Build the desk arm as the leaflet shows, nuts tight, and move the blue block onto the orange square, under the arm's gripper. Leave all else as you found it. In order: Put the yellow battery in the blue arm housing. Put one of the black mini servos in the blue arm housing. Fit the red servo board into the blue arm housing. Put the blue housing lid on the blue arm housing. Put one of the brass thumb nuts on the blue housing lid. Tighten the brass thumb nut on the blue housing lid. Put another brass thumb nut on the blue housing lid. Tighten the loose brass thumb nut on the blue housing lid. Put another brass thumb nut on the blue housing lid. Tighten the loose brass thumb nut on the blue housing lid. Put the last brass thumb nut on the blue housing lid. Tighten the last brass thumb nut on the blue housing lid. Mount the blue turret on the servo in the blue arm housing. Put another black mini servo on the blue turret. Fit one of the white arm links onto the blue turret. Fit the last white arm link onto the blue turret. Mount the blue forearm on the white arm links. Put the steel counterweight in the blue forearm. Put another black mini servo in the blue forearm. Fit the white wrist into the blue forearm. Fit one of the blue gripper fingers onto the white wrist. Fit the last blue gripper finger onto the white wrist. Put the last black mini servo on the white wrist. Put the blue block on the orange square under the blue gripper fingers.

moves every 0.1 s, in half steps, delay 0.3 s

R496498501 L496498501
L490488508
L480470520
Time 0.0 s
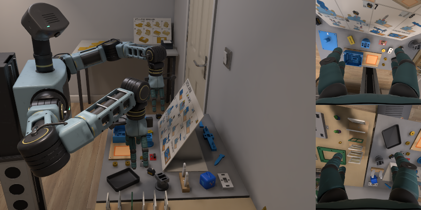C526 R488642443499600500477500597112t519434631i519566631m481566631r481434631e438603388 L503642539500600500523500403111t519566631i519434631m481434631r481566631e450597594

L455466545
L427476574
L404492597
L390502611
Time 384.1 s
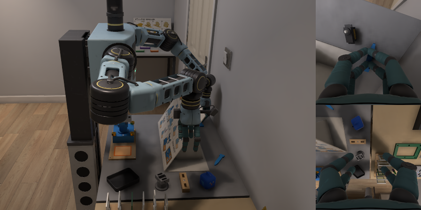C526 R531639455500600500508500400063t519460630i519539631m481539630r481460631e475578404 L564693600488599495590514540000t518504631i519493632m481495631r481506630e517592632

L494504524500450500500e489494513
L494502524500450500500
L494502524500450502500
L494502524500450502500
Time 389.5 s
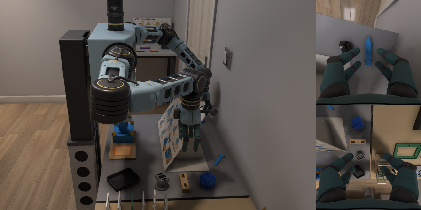C526 R531639456500600500508500400063t519460630i519539631m481539630r481460631e475578404 L567688608500600500596500528035t518526631i519475631m481475631r481525631e513587638

L498532502
L498544502t500495500i500505500m500504500r500495500
L498542502t500495500i500505500m500504500r500495500
L498528500t500495500i500505500m500504500r500495500
Lt500495500i500505500m500504500r500495500
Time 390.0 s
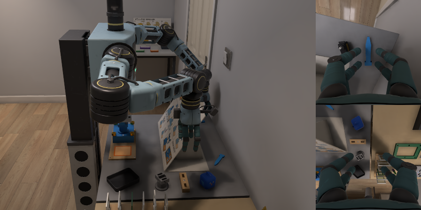C526 R531639456500600500508500400063t519460630i519539631m481539630r481460631e475578404 L567691609500600500596500528027t518522631i519478631m481478631r481522631e514589637

Lt500495500i500505500m500504500r500495500
L496502502t500495500i500505500m500504500r500495500
Lt500495500i500505500m500504500r500495500
Lt500495500i500505500m500504500r500495500
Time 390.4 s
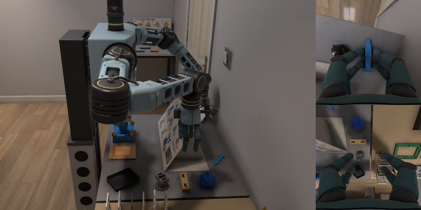C526 R531639456500600500508500400063t519460630i519539631m481539630r481460631e475578404 L567695609500600500596500528017t518517631i519484631m481482631r481516631e514591635

Lt500499500i500499500m500504500r500498500
Lt500497498i500505498m500503499r500496498
Lt500494497i500510496m500508497r500492496
hold
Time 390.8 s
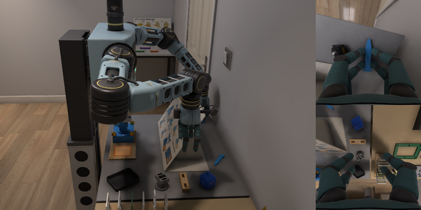C526 R531639455500600500508500400063t519460630i519539631m481539630r481460631e475578404 L567695609500600500596500527011t518514632i519486632m481485631r481512632e514591635

Li500509497
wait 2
L498502498500486500500e509496493
L496502496500470500500
L496502494500458500500
L495502492500452500500
L495502492500452500500e498508500
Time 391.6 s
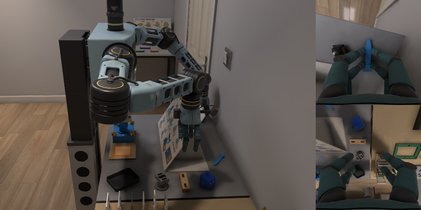C526 R531639455500600500508500400063t519460630i519539631m481539630r481460631e475578404 L567695609500600500596500529009t518513631i519487631m481486631r481512631e514591635

L495500492500450500500e494514504
L495500492498450500500
L495500492498450500500
L495500492500452500500
